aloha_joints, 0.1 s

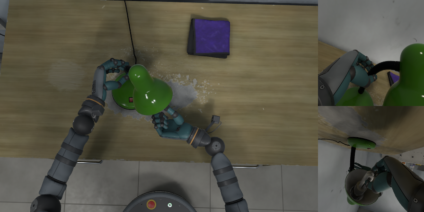R joints 16 13 -23 79 -72 45 -64, 518 24 131, 59 60 53, -6 69 -72, 8, tips 16 30 124, 15 63 125, 6 44 72, -10 40 63, -21 39 57. L joints 33 34 -37 79 -142 11 -107, 631 127 150, 49 -79 -37, -87 -44 -22, 16, tips 16 -29 124, 21 -60 126, 4 -60 125, -12 -56 121, -28 -56 109. Torso joints 691. Camera 304 15 1177, 20 0 -98, 3 -100 0
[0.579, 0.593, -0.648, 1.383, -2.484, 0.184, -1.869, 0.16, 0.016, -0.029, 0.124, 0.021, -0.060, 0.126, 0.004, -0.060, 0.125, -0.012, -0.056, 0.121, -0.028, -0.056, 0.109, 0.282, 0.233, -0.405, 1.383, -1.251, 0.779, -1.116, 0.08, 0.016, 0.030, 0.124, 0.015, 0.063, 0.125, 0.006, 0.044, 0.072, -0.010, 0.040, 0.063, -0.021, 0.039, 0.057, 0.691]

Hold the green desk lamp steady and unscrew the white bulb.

[0.580, 0.593, -0.649, 1.383, -2.481, 0.183, -1.868, 0.01, 0.019, -0.065, 0.108, 0.020, -0.039, 0.117, 0.004, -0.050, 0.120, -0.011, -0.050, 0.119, -0.028, -0.056, 0.109, 0.181, 0.238, -0.465, 1.565, -1.592, 0.444, -1.162, 0.00, 0.015, 0.044, 0.120, 0.017, 0.050, 0.121, 0.006, 0.044, 0.069, -0.010, 0.040, 0.060, -0.020, 0.040, 0.055, 0.691]
